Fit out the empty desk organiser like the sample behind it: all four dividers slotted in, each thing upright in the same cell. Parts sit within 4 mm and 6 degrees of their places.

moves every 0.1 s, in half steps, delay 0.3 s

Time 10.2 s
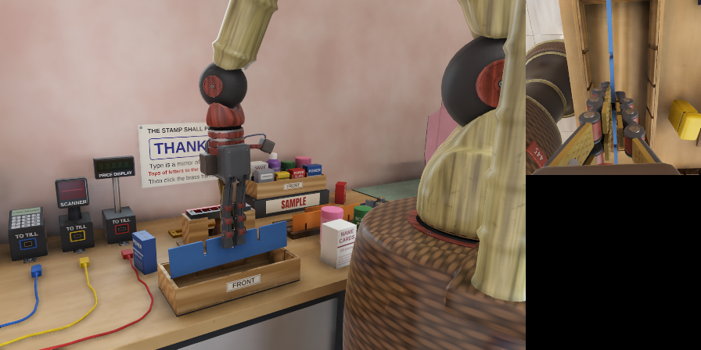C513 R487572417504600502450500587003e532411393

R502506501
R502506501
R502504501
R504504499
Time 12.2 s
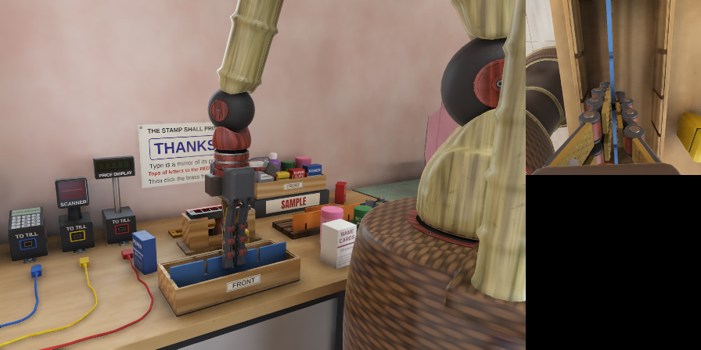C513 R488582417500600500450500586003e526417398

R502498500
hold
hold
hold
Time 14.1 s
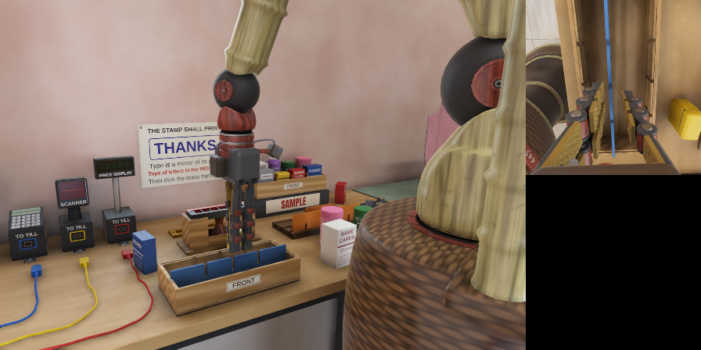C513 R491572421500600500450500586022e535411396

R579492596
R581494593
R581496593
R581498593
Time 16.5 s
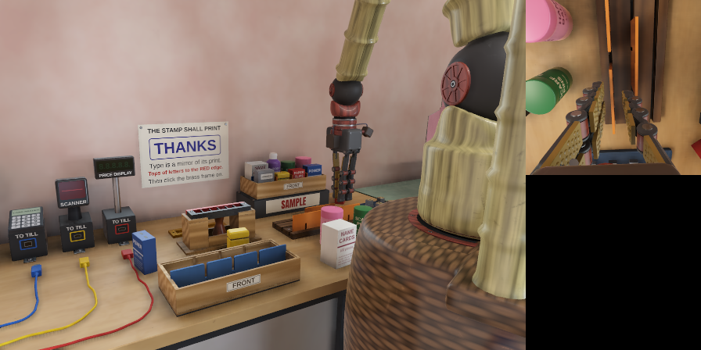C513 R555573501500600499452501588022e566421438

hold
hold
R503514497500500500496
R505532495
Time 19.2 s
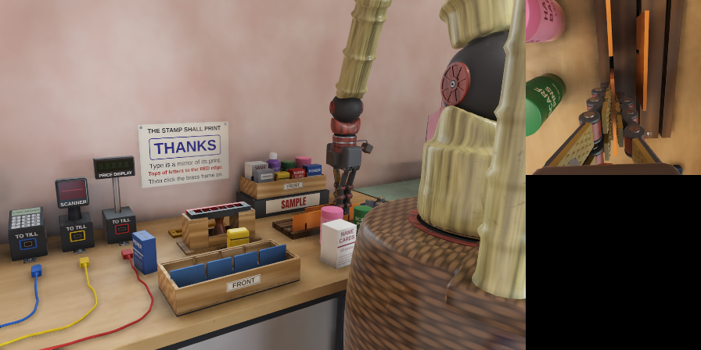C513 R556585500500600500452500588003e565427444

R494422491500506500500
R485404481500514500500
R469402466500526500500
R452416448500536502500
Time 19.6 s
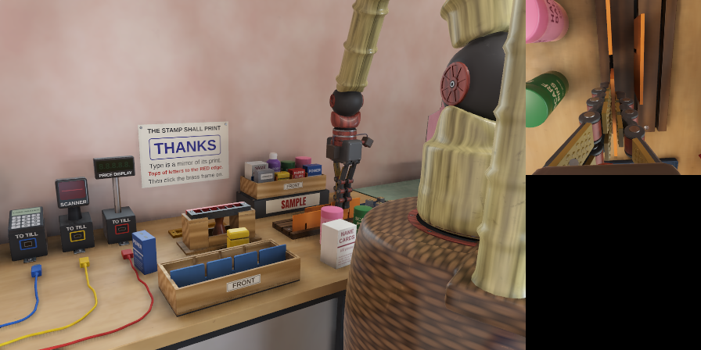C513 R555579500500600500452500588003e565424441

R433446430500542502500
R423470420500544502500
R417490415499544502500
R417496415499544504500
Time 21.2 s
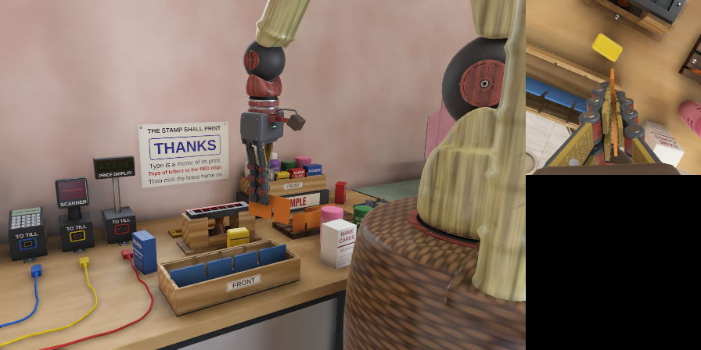C513 R499559443499600506558496581003e548405399

R422516418499538506500
R428522423497530505500
R446528441497520505500
R467530465
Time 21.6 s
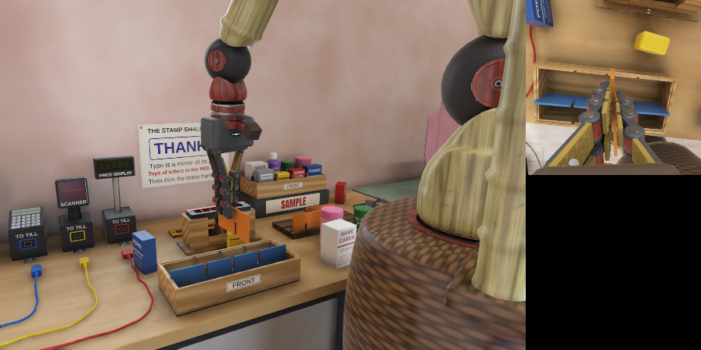C513 R483561426498600507580497560003e540407393

R486520485
hold
R502498500
hold
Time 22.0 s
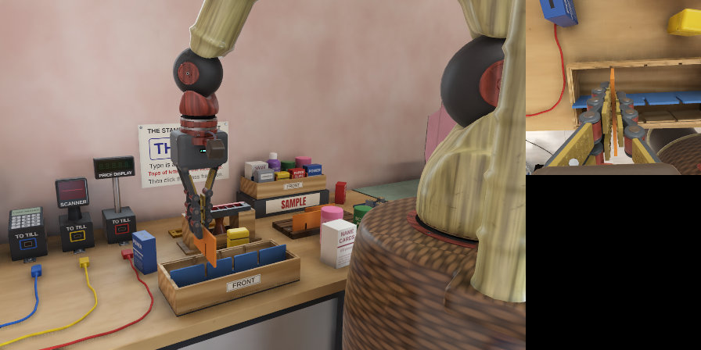C513 R473567416497600507586499550003e531411390

hold
hold
hold
hold
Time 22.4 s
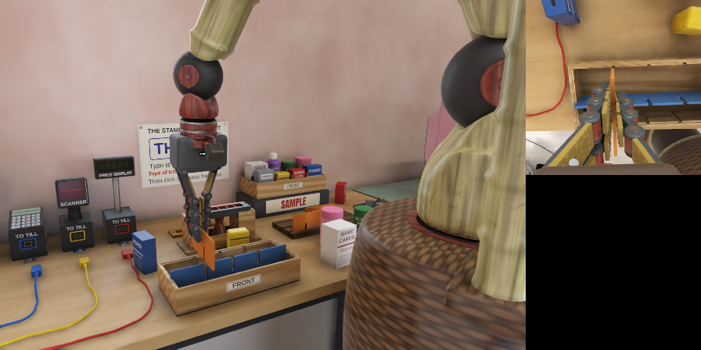C513 R472568416497600507586499550003e530412390

hold
R504496501
R505496503
hold
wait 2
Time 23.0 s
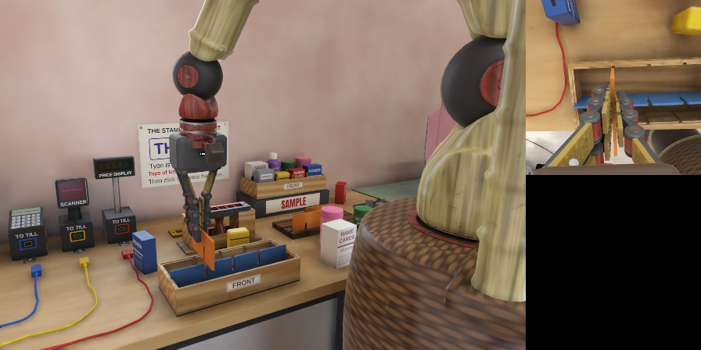C513 R472568416497600507586499550003e530412390

R504498499
R502502501
R503506503
R503508503
R504508501
R504508499
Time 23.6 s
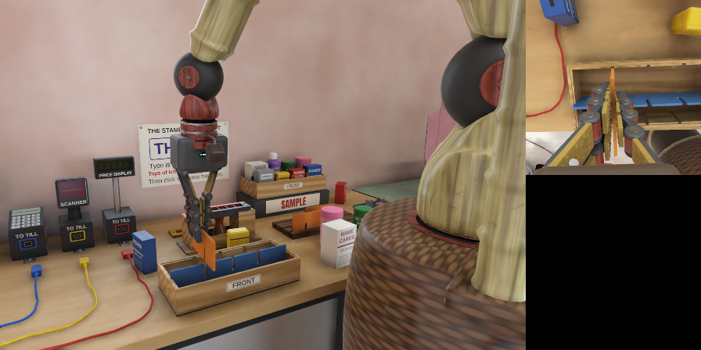C513 R473568416497600507586499550003e530412391

R502506500
R502506500
R502504500
R503504497
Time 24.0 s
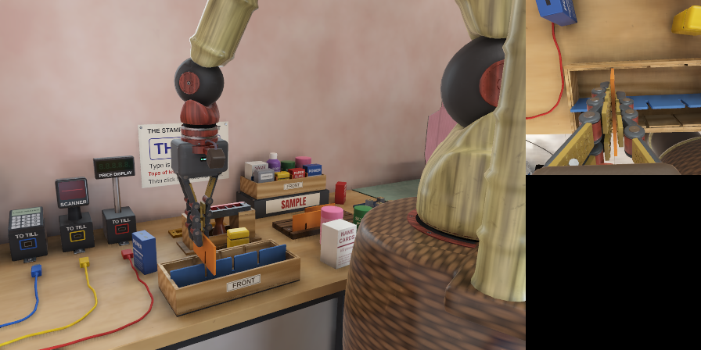C513 R473571416497600507586499550003e529413391

R504504499
R504502499
R502502501
R502502501
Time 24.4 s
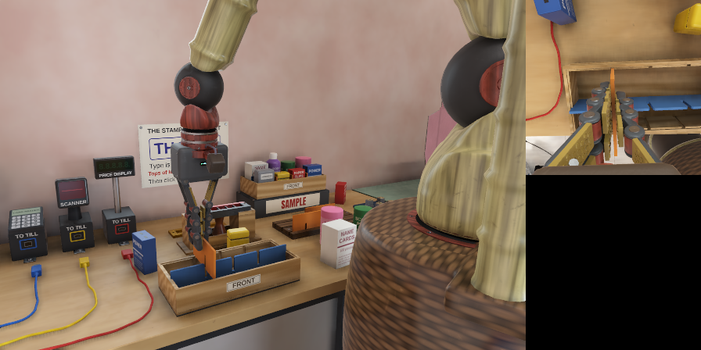C513 R473572416497600507586499550003e528414392

R502504501
R504504501
R502506501
R502508501498500499500
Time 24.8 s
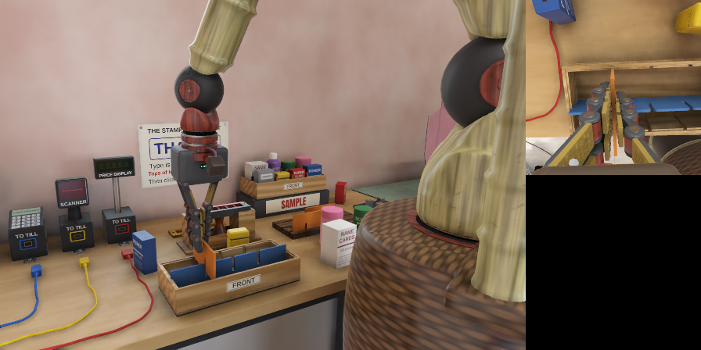C513 R473573416497600507586499550003e527415392

R502510501497500497500
R502510501495500497500
R502508501
R502508501495500497500
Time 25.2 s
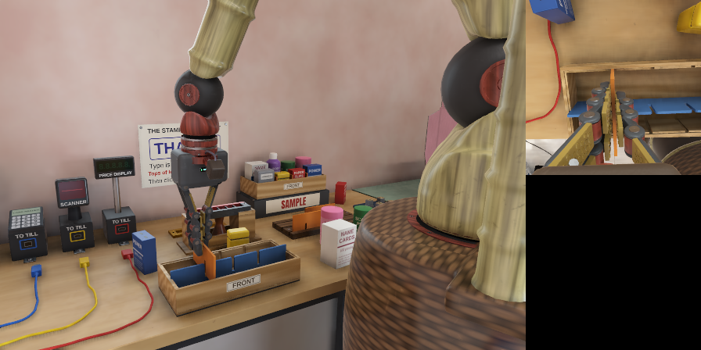C513 R473575416497600506586500550003e526416393

R502508501
R500510502495500497500
R502510501
R502510501
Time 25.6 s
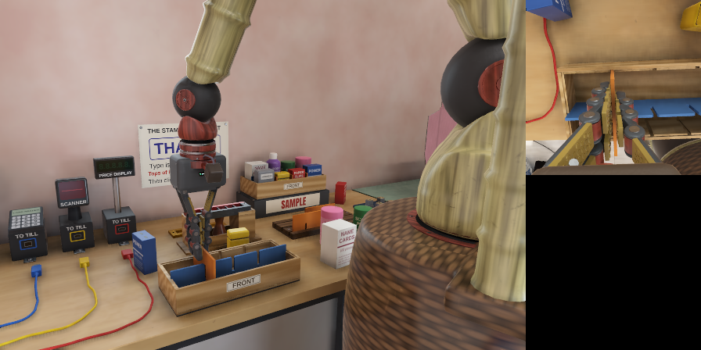C513 R472578417499600502586499550003e523418394

R502508501500500500500
R502508501
R502508501
R502508501
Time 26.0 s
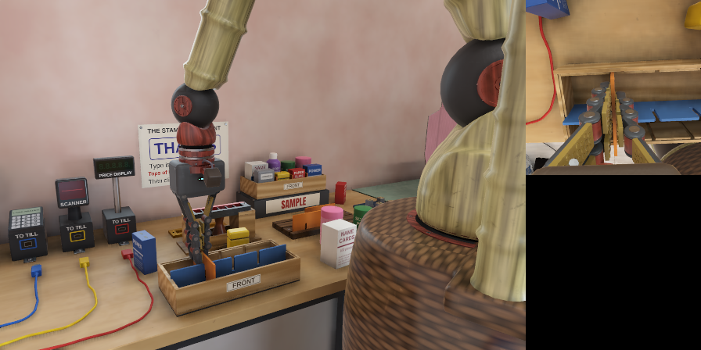C513 R472580417500600501586499550003e521420396

R504508499
R504508499
hold
hold
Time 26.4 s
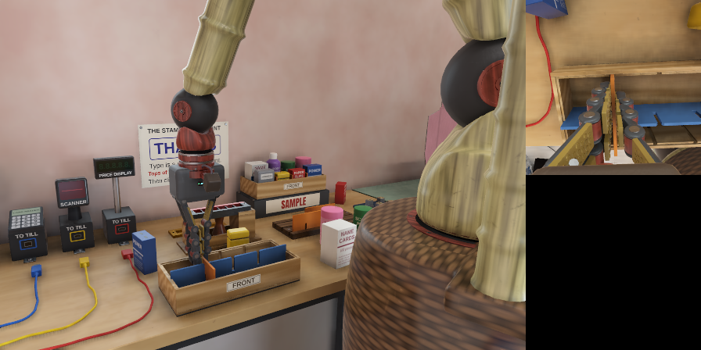C513 R472582417501600501586499550003e519421397

hold
R502496501500500500516
hold
hold
hold
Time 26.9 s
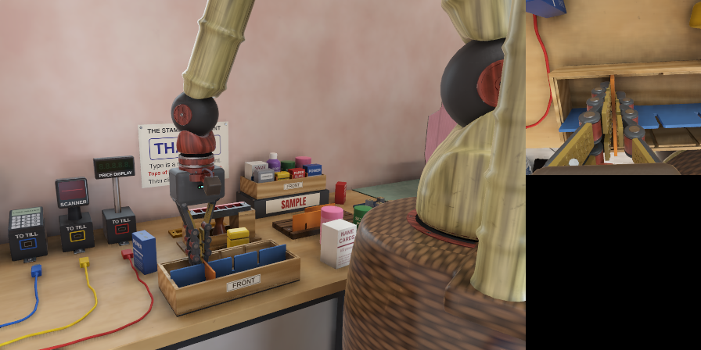C513 R472584417501600501586499550003e519422397

hold
hold
hold
hold
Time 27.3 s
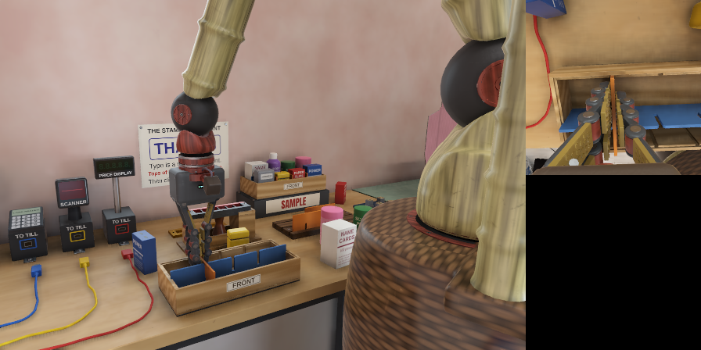C513 R472584417501600500586499550007e519422397

hold
R504482499
R504456499
R511432510
R525424527500504500500
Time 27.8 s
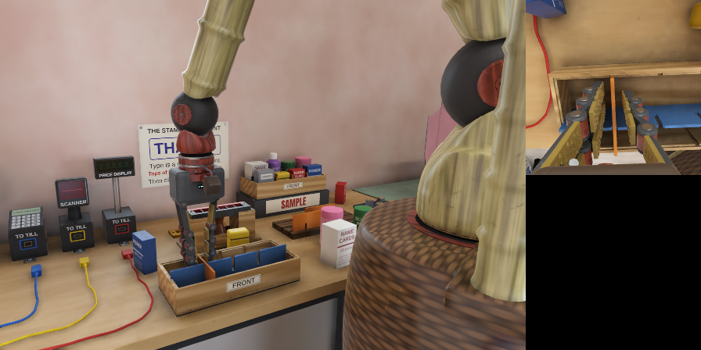C513 R472584417501600501586499550022e519422397

R545442549500516500500
R563470571500532500500
R574490583500546500500
R572496585500556500500
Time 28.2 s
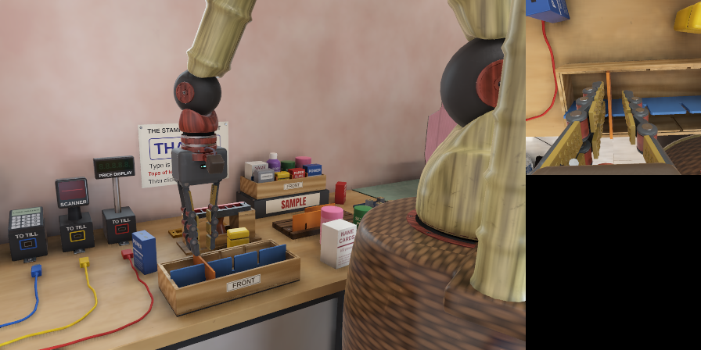C513 R474573419500600501587499550022e526415395

R573496581500558498500
R573498579501558498500
R573496581502558500500
R573498581502558500500
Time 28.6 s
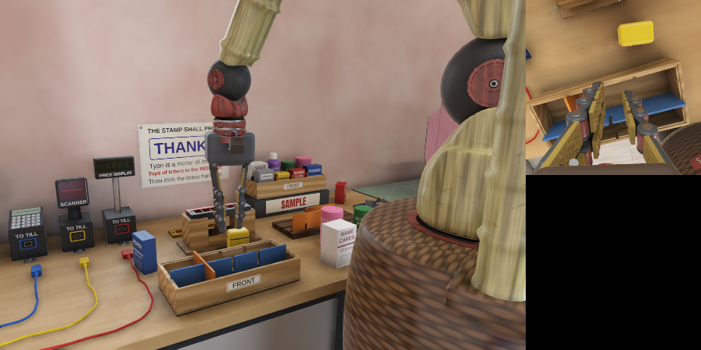C513 R487569434500600500597500523022e535412401

R576498582502558500500
R574500583501558498500
R574498583501558498500
R571500581501558498500
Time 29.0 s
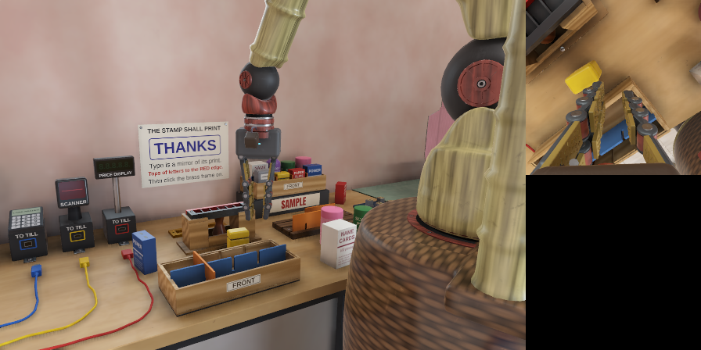C513 R501569450500600500599500483022e542412409

R571500581502558500500
R573502581502558500500
R573504581502558500500
R573508581502554500500
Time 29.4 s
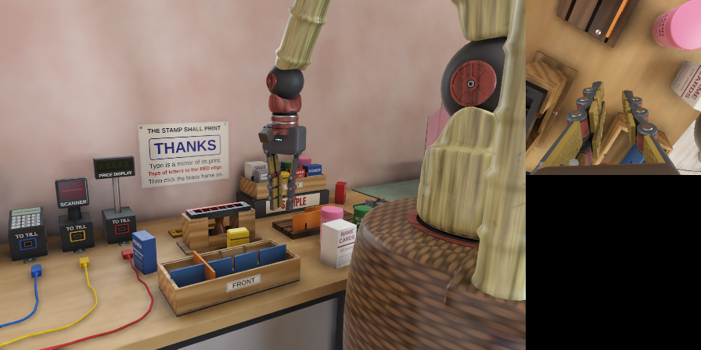C513 R516569467500600499584499446022e548413417

R562514569501540498500
R548518552501524498500
R528516530
hold
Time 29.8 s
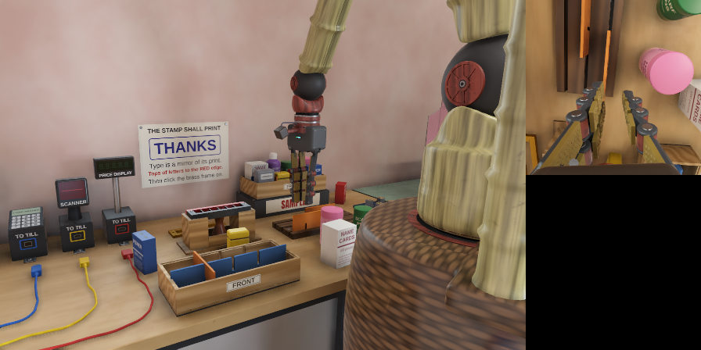C513 R530570483500600499557500418022e554416426

hold
R499496496502500500500
hold
hold
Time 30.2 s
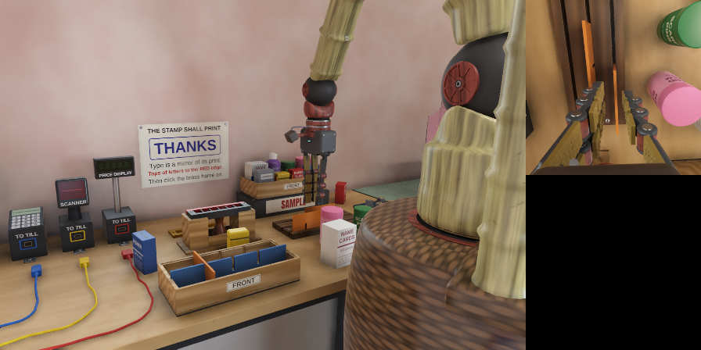C513 R537574491500600499548499412022e557419432

hold
R499498496
hold
hold
R500496498
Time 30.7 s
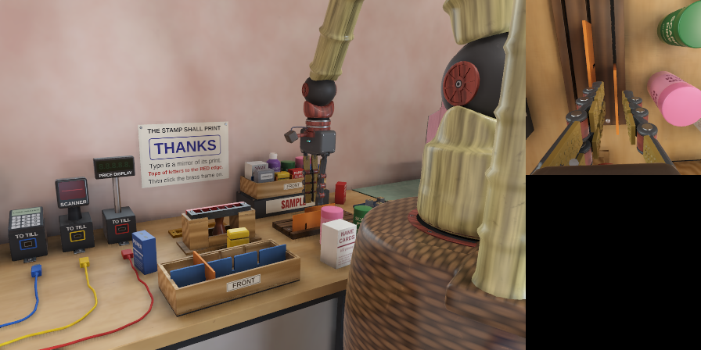C513 R537573491500600500548500412022e557419432

hold
hold
R503514495500500500496
R507530494
R505538495
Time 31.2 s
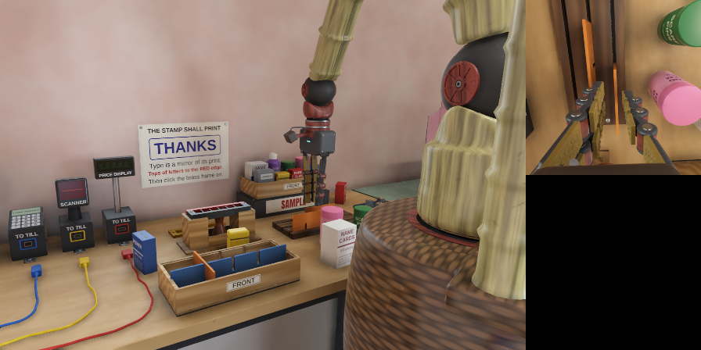C513 R536574490500600500548500412022e556419432

R501532498
R500528498
R501526496
R501516496
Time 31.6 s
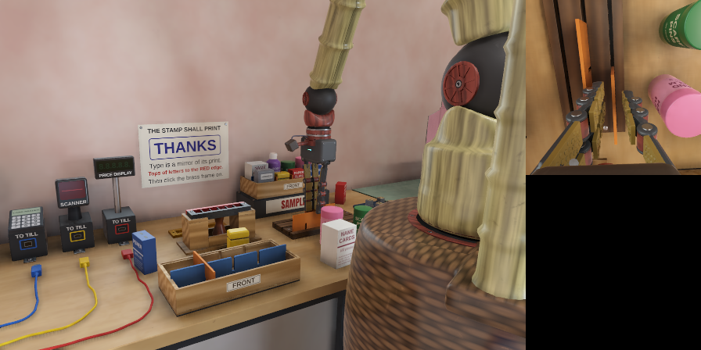C513 R537580490501600499548499412020e556422435

hold
hold
hold
hold
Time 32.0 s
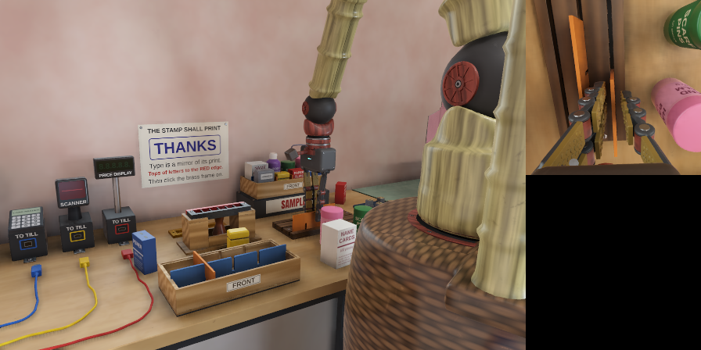C513 R537585490501600500548499412018e555426438

R500498498500500500482
hold
hold
hold
hold
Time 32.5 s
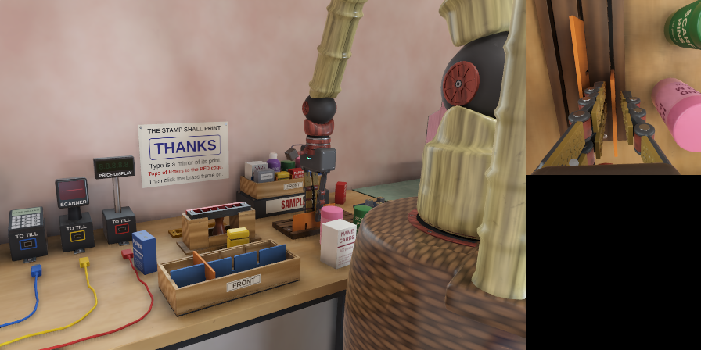C513 R537584490501600500548499412018e555426438

hold
hold
hold
R501492498
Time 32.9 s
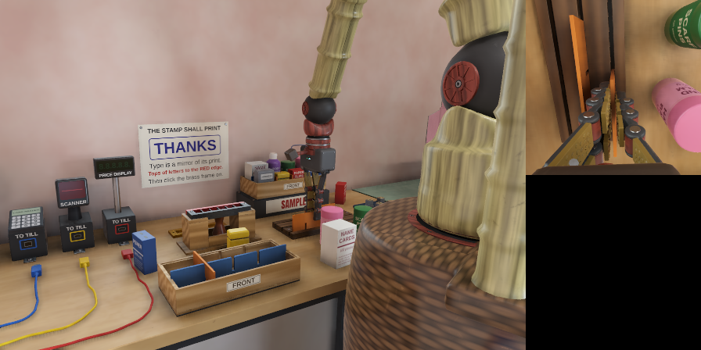C513 R537585490501600500548499412004e555426438

R501474498
R499452496502498500500
R496424493502490500500
R492408485500478500500
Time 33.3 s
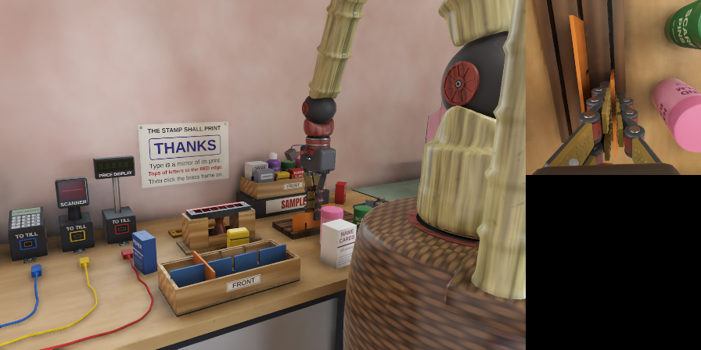C513 R537584490501600500548499412003e555426438

R479410472500464502500
R465432451500452500500
R448462432502446500500
R440484424502446500500
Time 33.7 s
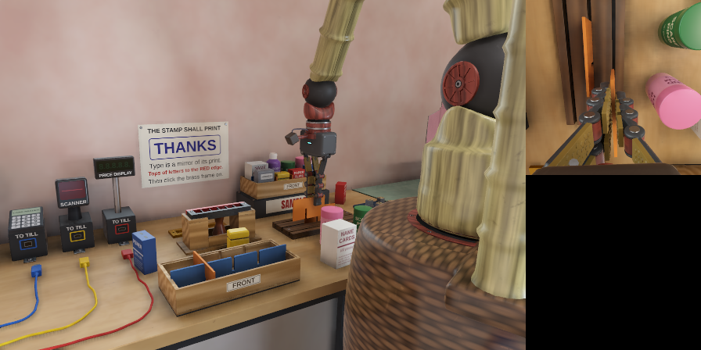C513 R536572489500600501554501416003e557417429

R437498419502446500500
R436500417500446502500
R436498417500446502500
R438498416502446501500
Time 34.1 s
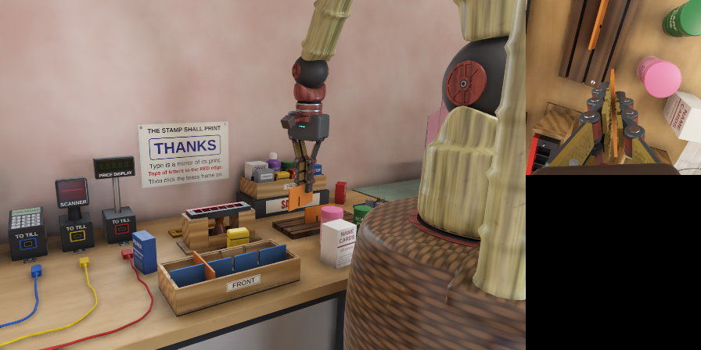C513 R527563478500600503580502440003e555411417

R436498417502446500500
R436498417502446500500
R437498419500446500500
R438500416500446500500
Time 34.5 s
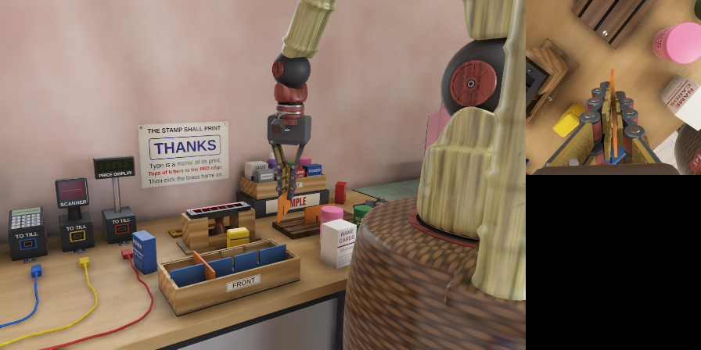C513 R514563461499600504596502473003e551408408

R436502417502446500500
R437504419502446500500
R439506418502448500500
R442510422500456500500
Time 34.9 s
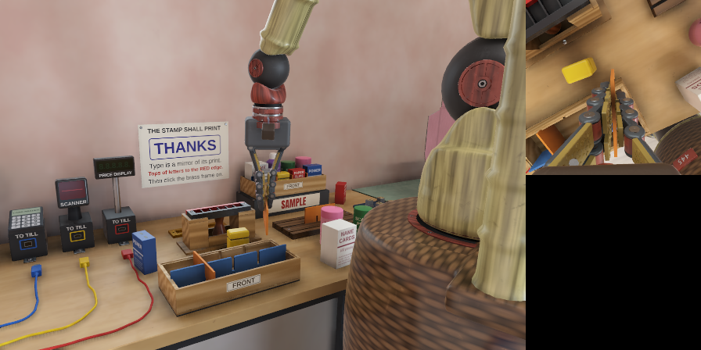C513 R502563445499600506599501510003e547407401

R454516437500470500500
R469518456499484502500
R485512479
R496504493
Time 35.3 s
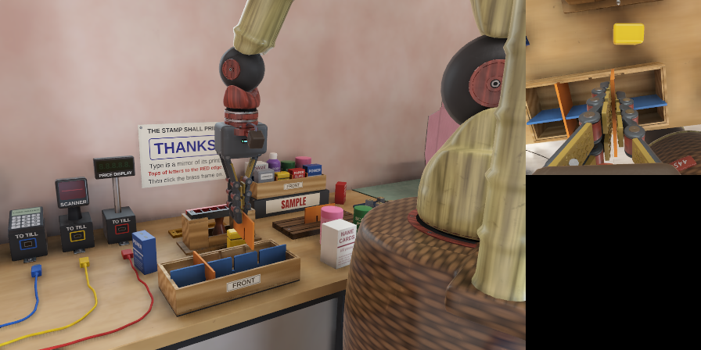C513 R489564429498600508590498544003e541408394

R502498500
hold
hold
hold
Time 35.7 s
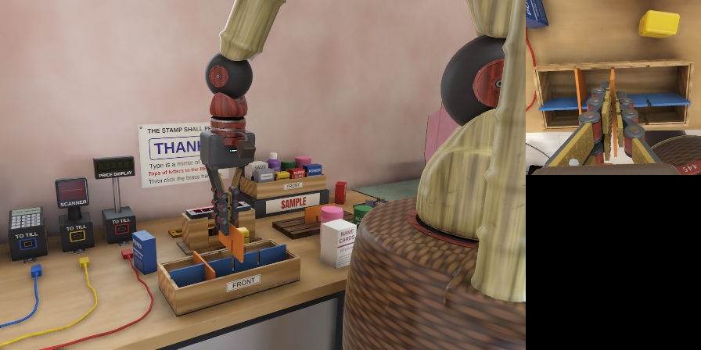C513 R484567423497600507586499550003e537410393

hold
hold
R504496501
R505496503
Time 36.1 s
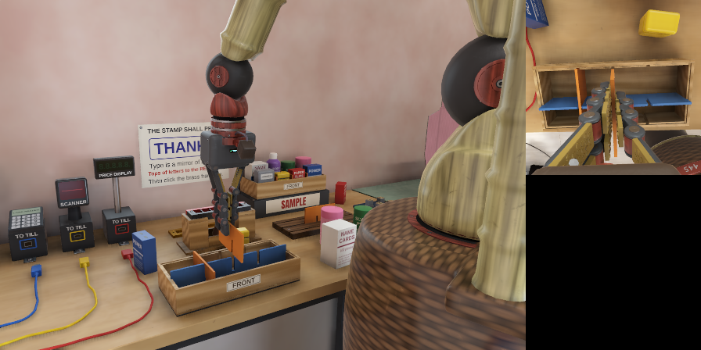C513 R484567423496600507586500550003e537410393

hold
hold
hold
R502500500
R500502502
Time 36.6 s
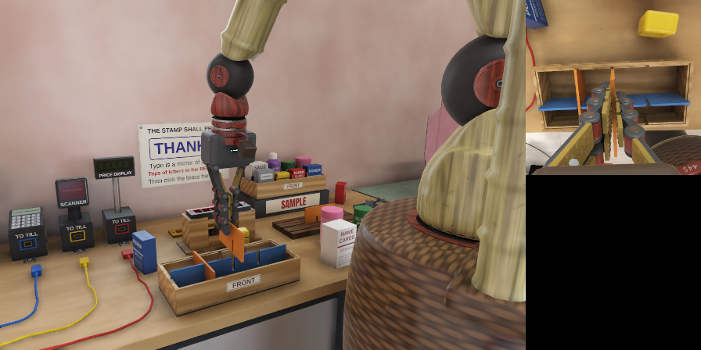C513 R485567423496600507587500550003e538410393

R501506504
R503506503
R504508501
R504506499500500500500
R502508500
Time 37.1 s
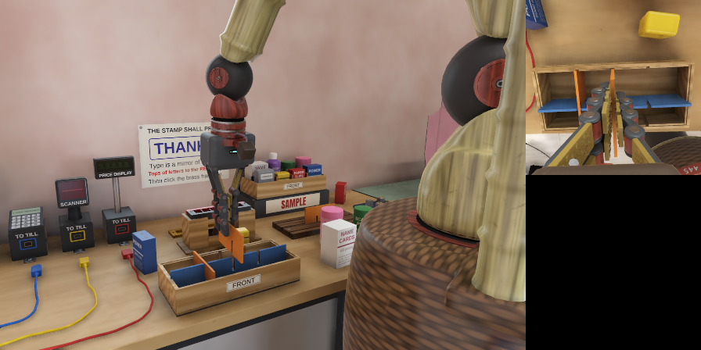C513 R484568424496600507586500550003e537410394

R502508500
R502508500
R502504500
R504504499
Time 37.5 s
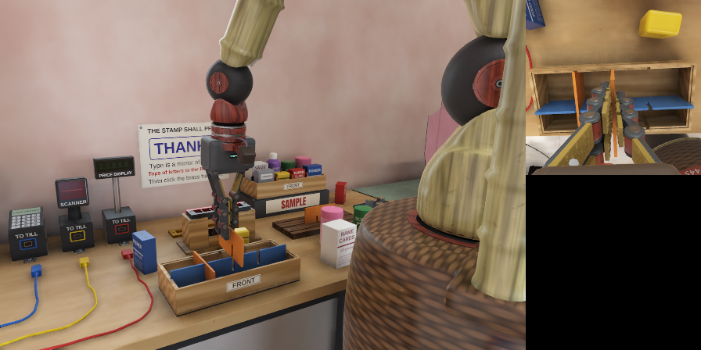C513 R484570424497600507587500550003e535411394

R504504499
R504504499
R504504499
R504506499
